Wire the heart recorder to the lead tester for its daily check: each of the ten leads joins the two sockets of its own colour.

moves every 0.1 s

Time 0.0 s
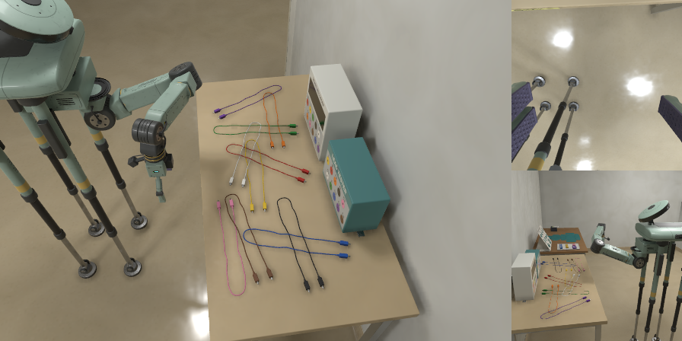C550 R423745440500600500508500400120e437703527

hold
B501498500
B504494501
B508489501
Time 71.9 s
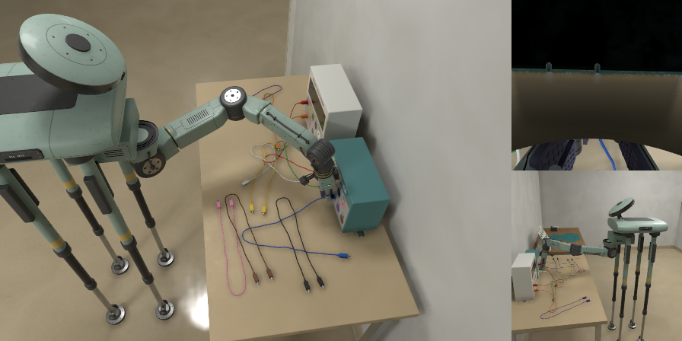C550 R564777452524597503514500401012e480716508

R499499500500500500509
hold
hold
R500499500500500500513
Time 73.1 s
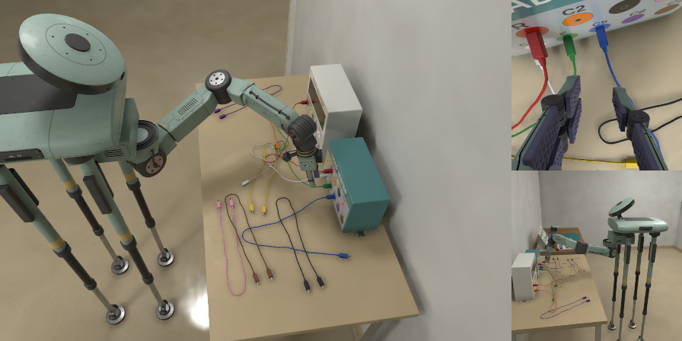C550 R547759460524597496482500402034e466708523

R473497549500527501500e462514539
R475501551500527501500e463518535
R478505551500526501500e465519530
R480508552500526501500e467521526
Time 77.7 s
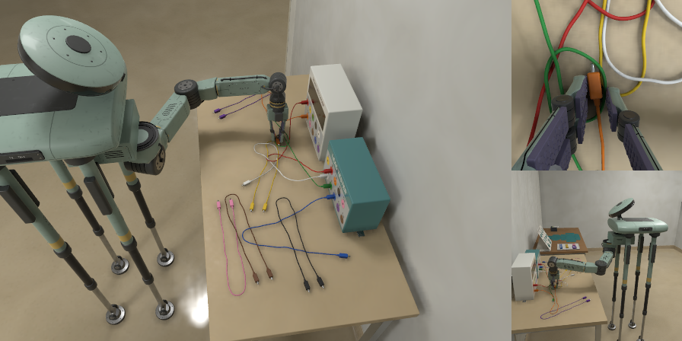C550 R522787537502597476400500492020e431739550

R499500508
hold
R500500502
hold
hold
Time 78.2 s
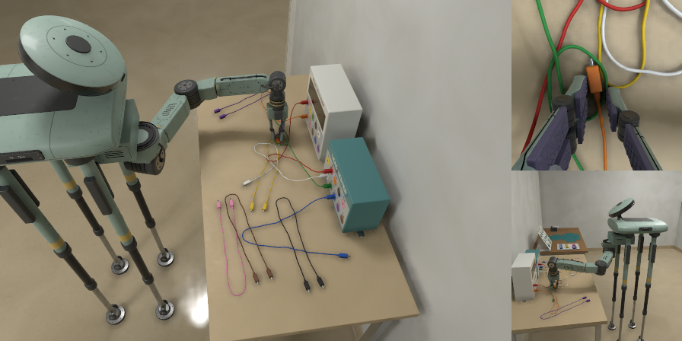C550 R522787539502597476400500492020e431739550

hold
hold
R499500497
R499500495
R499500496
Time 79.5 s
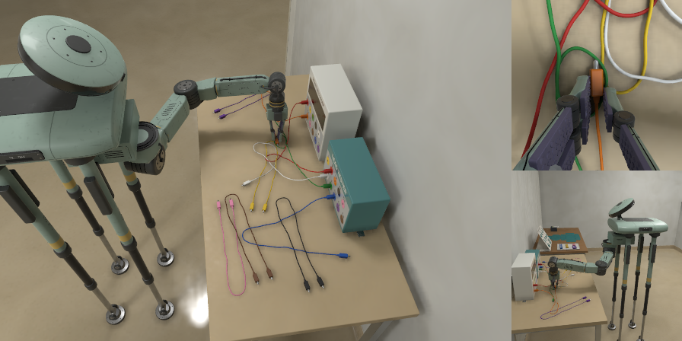C550 R522787538502597476400500492013e431740550

R500500500500500500493
hold
hold
hold
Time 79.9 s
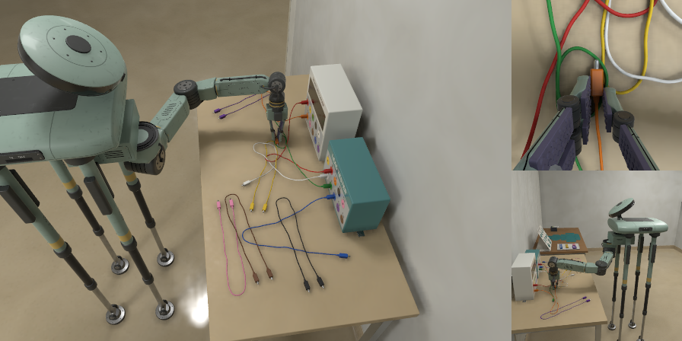C550 R522787538502597476400500491012e431740550

R500500500500500500510
R500500500500500500508
hold
hold
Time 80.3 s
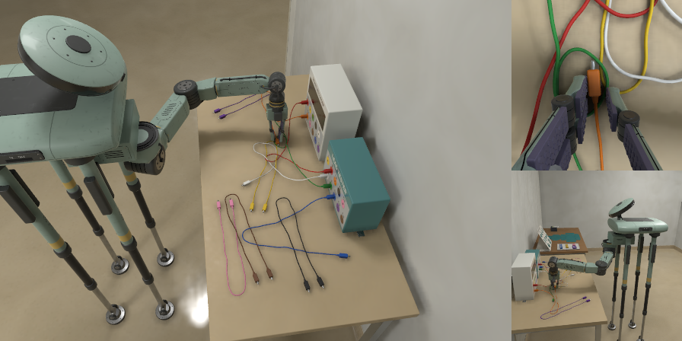C550 R522787538502597476400500491020e431740550

R500500499
R500500497e501497500
R500500496500500500480e501497500
Re501499500
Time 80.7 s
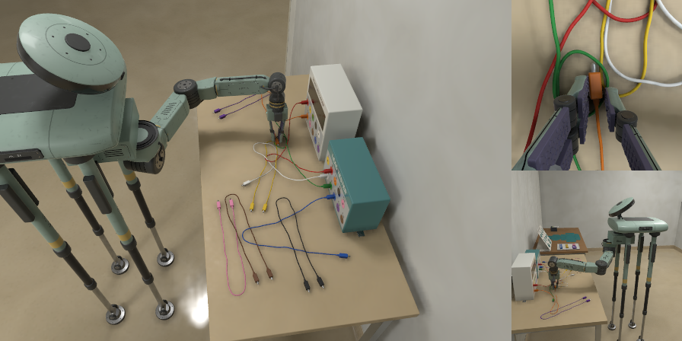C550 R522787536502597476400500491014e431739550

hold
hold
hold
hold
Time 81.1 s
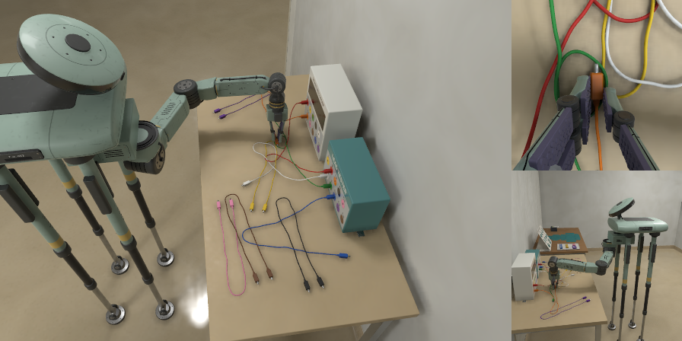C550 R522787536502597476400500491012e431739550

hold
hold
R500496500
R500492500
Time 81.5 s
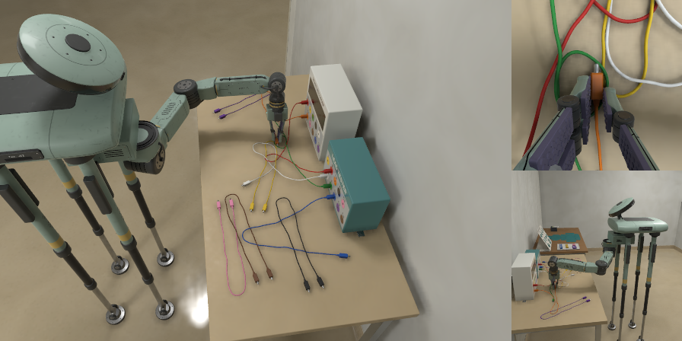C550 R522786537502597476400500491012e431739550

R501485499
R501479497
R501476494
R501479491e501486499
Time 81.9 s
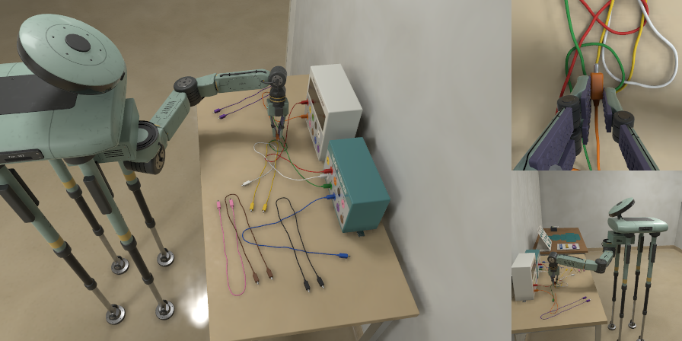C550 R522777535502597476400500491012e432736550

R501486494
R500495498
hold
hold
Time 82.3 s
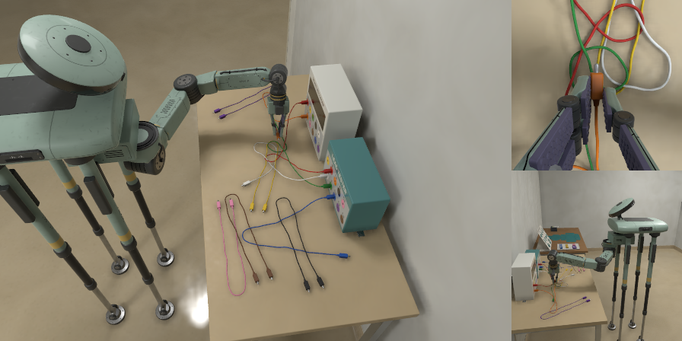C550 R522775534502597476400500491012e432733550

hold
R501494496500497500500
R502487489500492500500
R503481478500486500500
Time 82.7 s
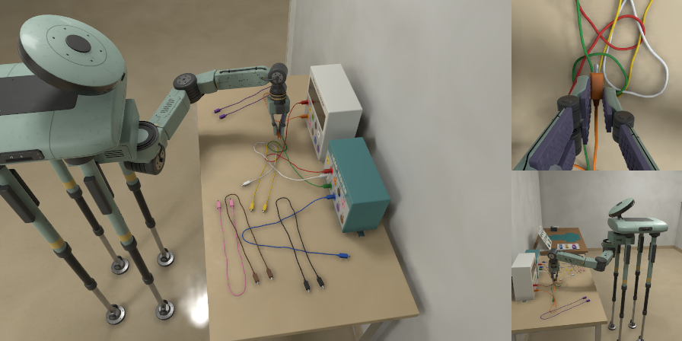C550 R523771530504597476401500484012e432732550

R505480468500480500500e499487499
R508480459500475500500e501485498
R510481454499472500500e506483496
R512483450499470500500e510481494
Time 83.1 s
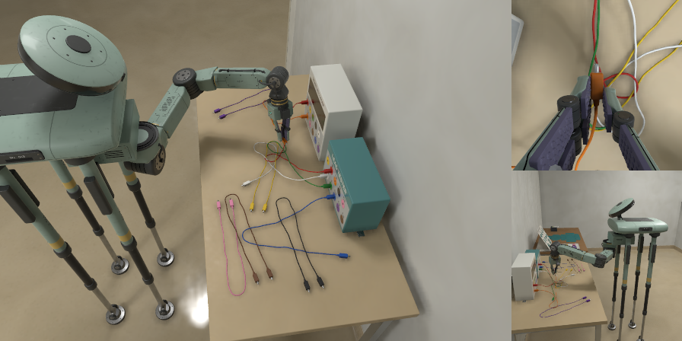C550 R526763513513597480415500448012e433725549

R512486450499470500500e513480492
R513489450499471500500e518480489
R514490449499471500500e523478485
R516492448500470500500e527476481
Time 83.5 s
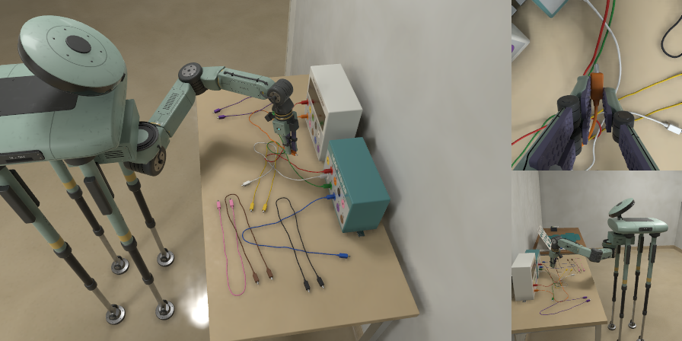C550 R532758491520597487444500417012e441716544

R517494450500470500500e530476477
R519496451499470500500e533478473
R522498451499470500500e539487469
R526501453500471499500e544498466
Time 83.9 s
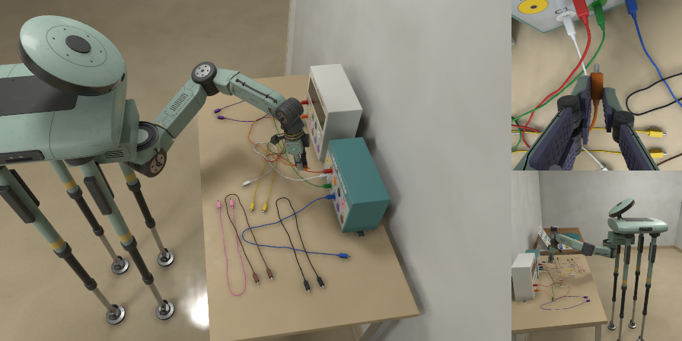C550 R540757470523597496484500401012e455707532

R529505458500473499500
R532510468500477500500
R531512480500484499500
R525510492500492499500
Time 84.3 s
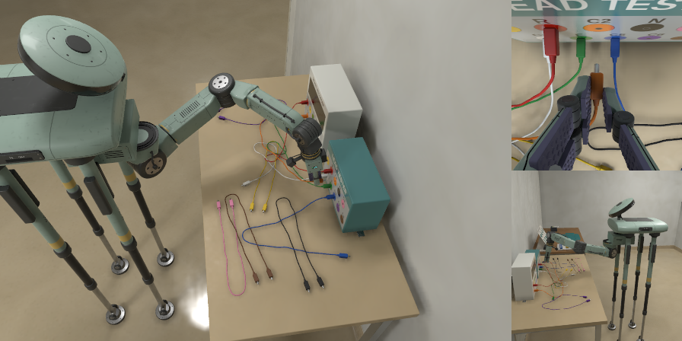C550 R553761457524597504513500401012e471708517

R518507500
R509504503
hold
hold
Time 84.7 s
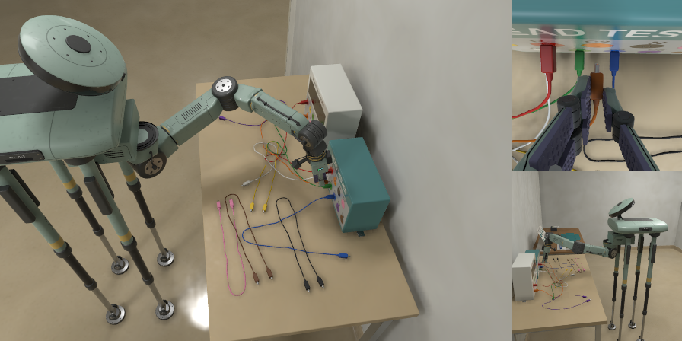C550 R557762458524597504514500401012e474710515

R500499500
hold
hold
R505500501
R510500502
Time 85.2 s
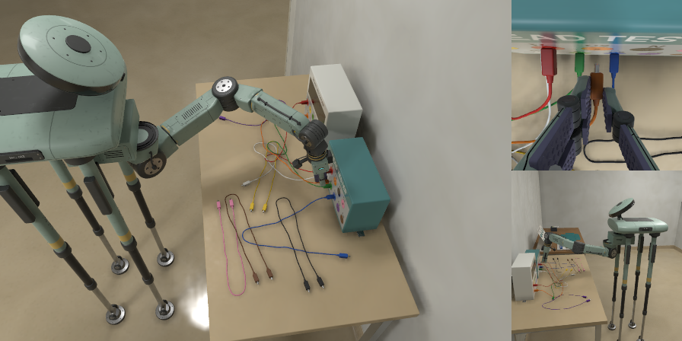C550 R558762458524597504514500401012e474710514

R511500502e504500494
R510500501500499500500e503498494
R508499500
R508500501
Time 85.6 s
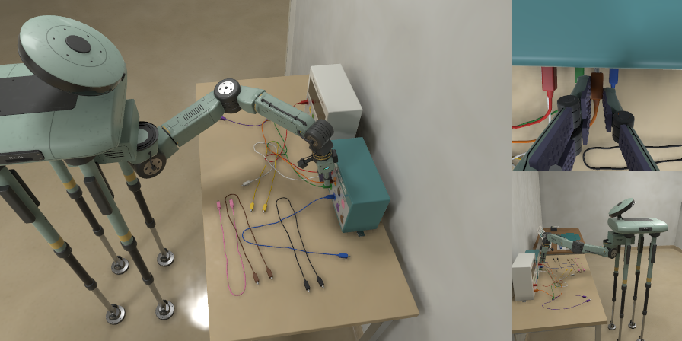C550 R562762458523597504514500401012e476710511

R511500502
R513500502
R511500502
R511500502
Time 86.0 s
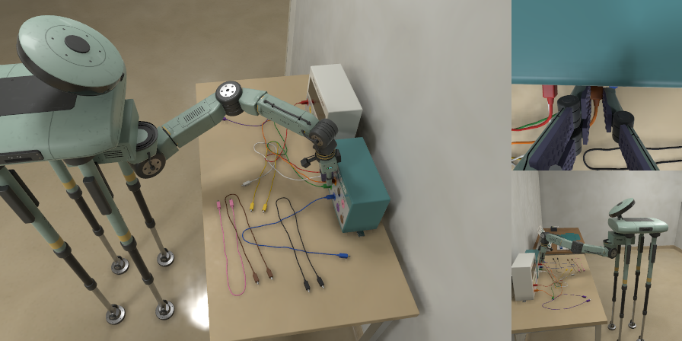C550 R563762458521598504514501401012e478711509

hold
R509500501
R504500501
R499500500
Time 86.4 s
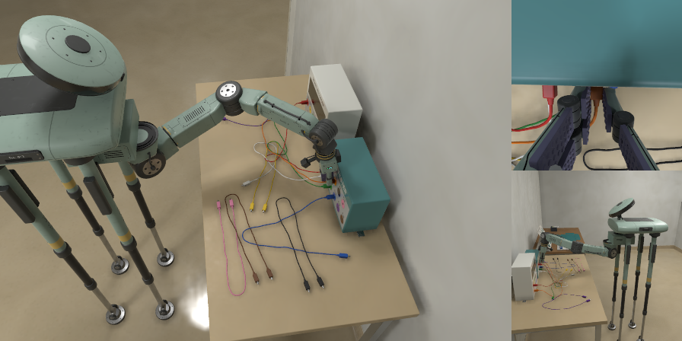C550 R563762459522597504514501401012e478711509

R498500500
hold
hold
R499499500500500500510
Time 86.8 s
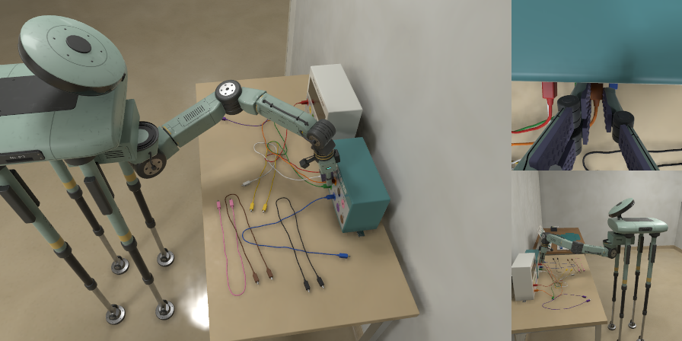C550 R563762459524597504514500401012e477711511

R499499500500500500509
hold
hold
R499500500500500500513
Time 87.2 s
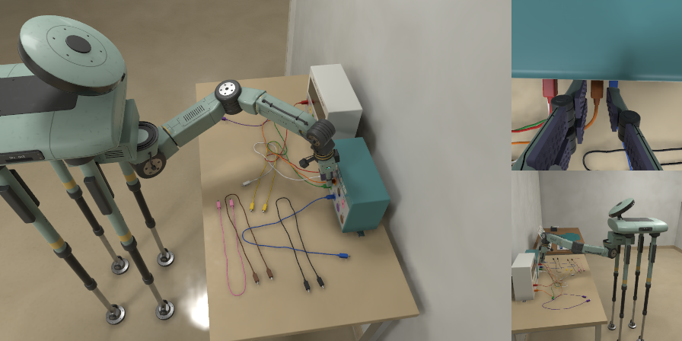C550 R563762459524597504514500401021e477711511

R497494500500501500500
R492487499500504500500
R479487497500512500500e487492514
R466492496500522500500e480495524
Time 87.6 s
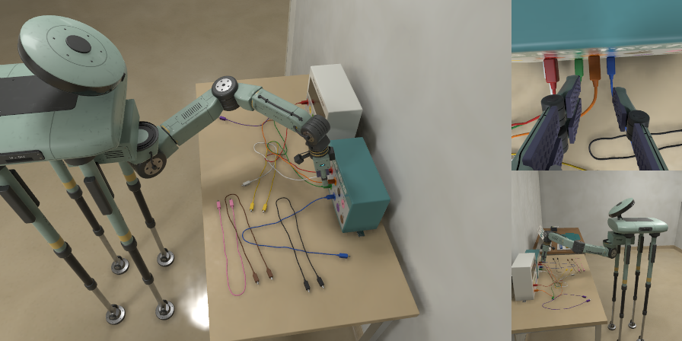C550 R557758458524597501502500400034e474709514

R459499496500531500500e477503530
R457504495500537501500e477511531
R457508495499541501500e479517529
R459510495499542501500e482520525
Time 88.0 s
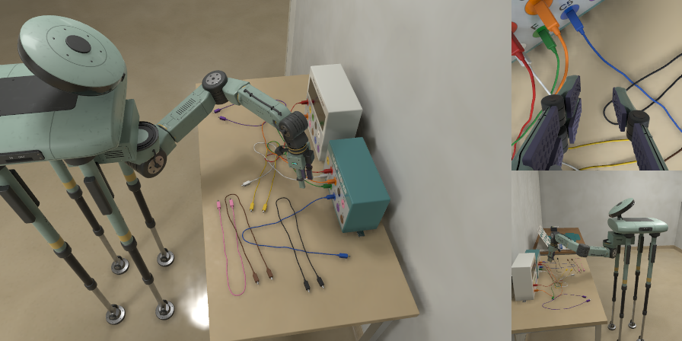C550 R539759456522597488451500413034e465712526

R461513495500542501500e485523521
R463515495500542501500e488524517
R464517495500542501500e491524513
R466517495500543501500e493525511
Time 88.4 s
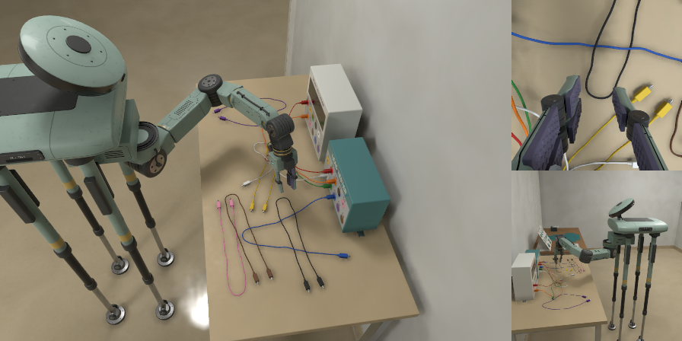C550 R524766454511597478410501457034e459722534

R467519495500543501500e496526508
R469520495500541501500e498523505
R473519495500537501500e500518502
R479516496500531500500
